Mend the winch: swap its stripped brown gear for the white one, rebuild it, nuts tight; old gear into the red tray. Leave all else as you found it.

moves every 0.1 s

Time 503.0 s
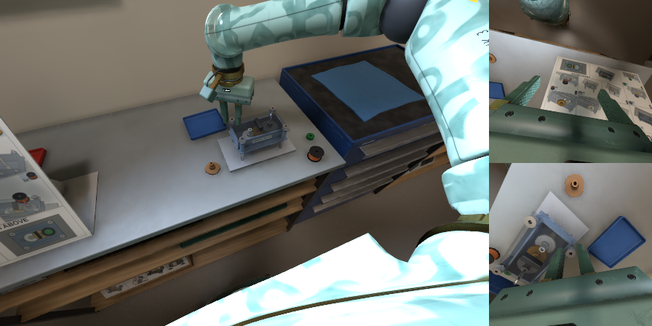C555 R484594347500600500402500522025e551521326 L387549270500600499406500465110e362515206 E479555

R500499500500442500500
R501499500500441500500
R500499500500441500500
R500500500500453500500
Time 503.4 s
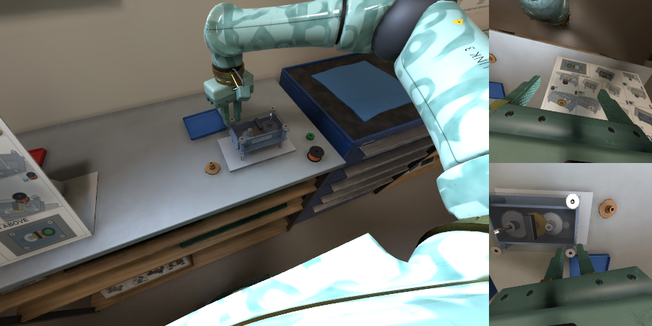C555 R484593347500600500426500433025e552529327 L387549270500600499406500465110e362515206 E479555

R500500500501476500500
R501500499501493500500
hold
hold
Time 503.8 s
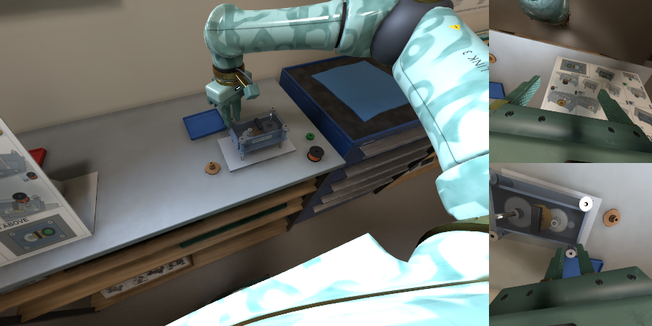C555 R484594347500600500435500424025e553531327 L387549270500600499406500465110e362515206 E479555

R500499500499522500484
R500499500499544500500
R500499499500553500500e496480497
R500499499500554500500
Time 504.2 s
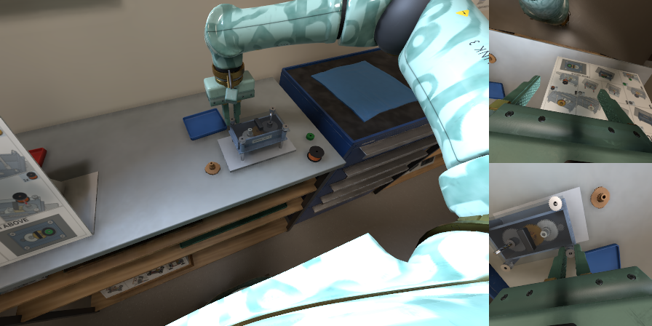C555 R484594347500600500406500465016e552526327 L387549270500600499406500465110e362515206 E479555

R500499499500553500500
R500499500500554500500
R500499500500554500500
R501499500500551500500
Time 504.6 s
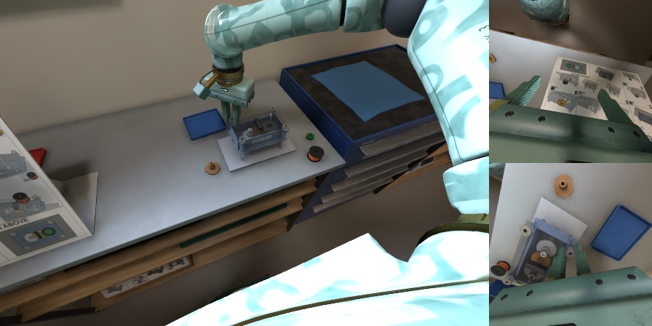C555 R484594347500600499414500550017e550519326 L387549271500600499406500465110e362515206 E479555

R500499499500532500500
R500499499500512500500
hold
hold
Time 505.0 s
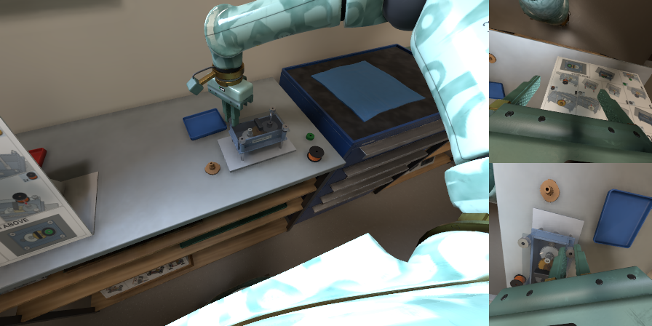C555 R484594347500600499425501566016e549517325 L387549270500600499406500465110e362515206 E479555

R501499500500500500540
hold
hold
R500499499
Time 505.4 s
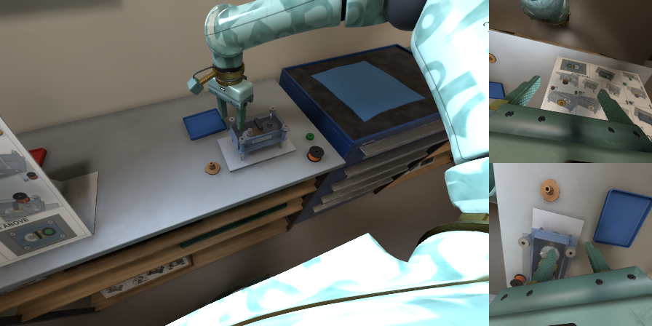C555 R484594347500600499425501566056e549517325 L387549271500600499406500465110e362515206 E479555

R500498499
R500491499
R503483499501497500500
R519474496500483500500
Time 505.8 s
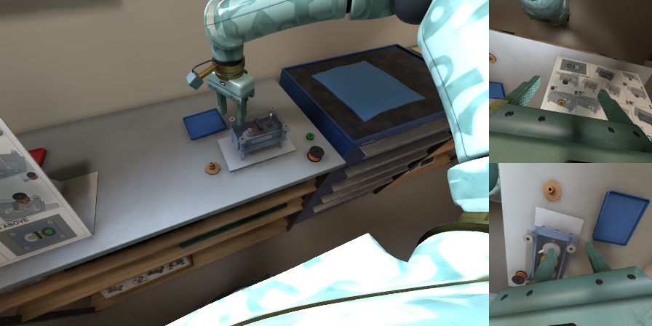C555 R485589347500600500422500562056e550515324 L387549270500600499406500465110e362515206 E479555

R538470492500467500500
R553475489500456500500
R561484487500450499500
R564493486499445499500
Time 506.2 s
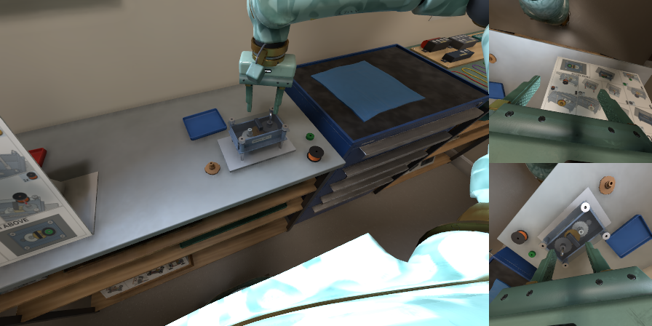C555 R507580343499600501400499501056e572515321 L387549271500600499406500465110e362516206 E479555

R565500486499442499500
R564510486499441499500
R562518487500441499500
R556530488500440499500
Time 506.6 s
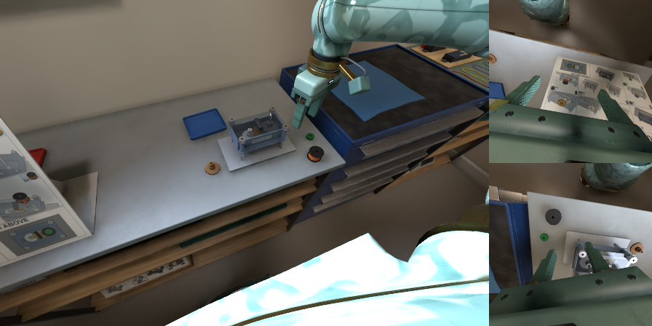C555 R531583338499600501427500432056e598527310 L387549271500600499406500465110e362516206 E479555

R548540490500441498500
R535547492500444498500
R521546495500448499500
R510534498500453499500
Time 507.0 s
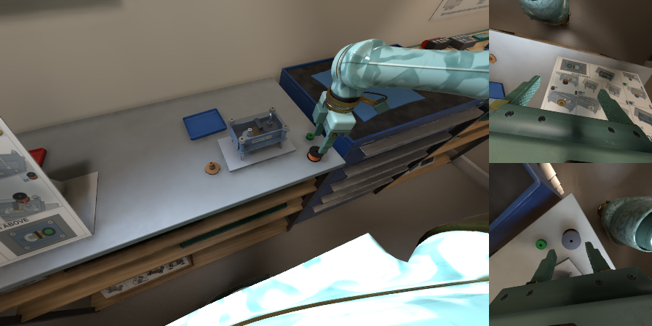C555 R546602335500600500501500400056e609538301 L387549271500600499406500465110e362516206 E479555

R504520499500459500500
R501508499500475500500
hold
hold
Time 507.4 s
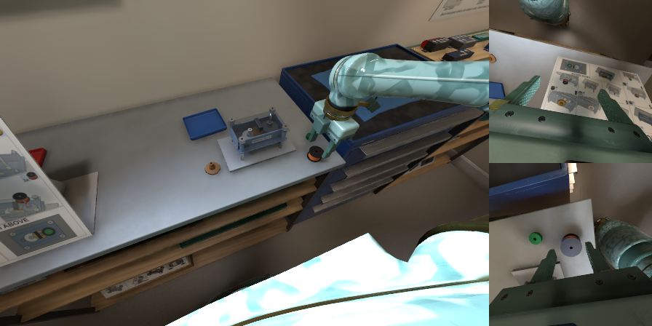C555 R547607335500600500539500408056e609540300 L387549271500600499406500465110e362516206 E479555

R500500500500500500500
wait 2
R500504499e501497500
R499509498
R499512498
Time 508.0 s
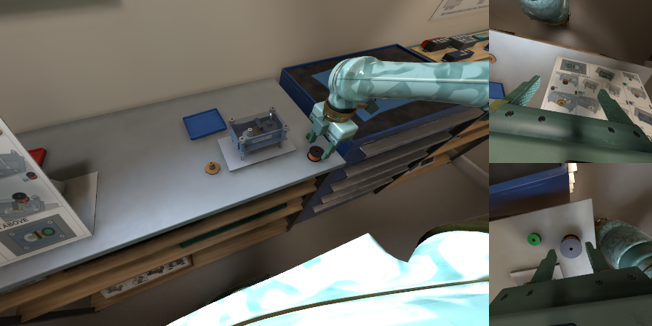C555 R547609334500600500539500408056e609540301 L387549270500600499406500465110e362515206 E479555

R500513499
R500509500
R500503500
hold
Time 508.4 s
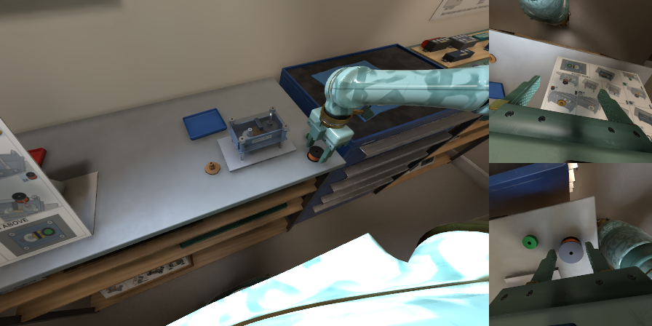C555 R547613334500600500539500408056e609541301 L387549270500600499406500465110e362515206 E479555

hold
R501500499501500500482
hold
hold
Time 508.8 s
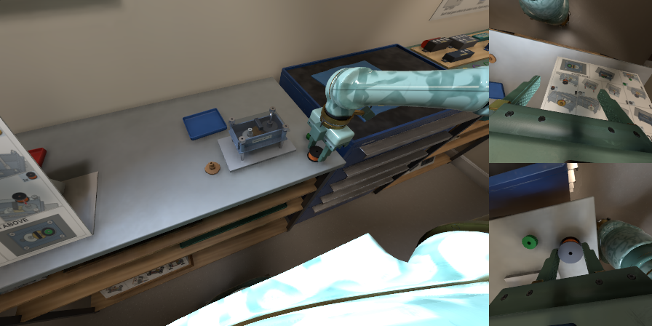C555 R547613334500600501539500408043e609541301 L387549270500600499406500465110e362515206 E479555

R500500500
R500498500500500500493
R500495500500500500504
R498483501
R494464502
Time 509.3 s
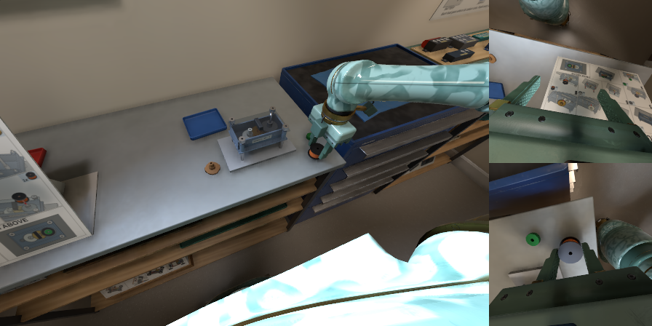C555 R546608334500600501539500408043e609540301 L387549270500600499406500465110e362515206 E479555

R486450504
R476445508500501500500
R465448513
R456454516
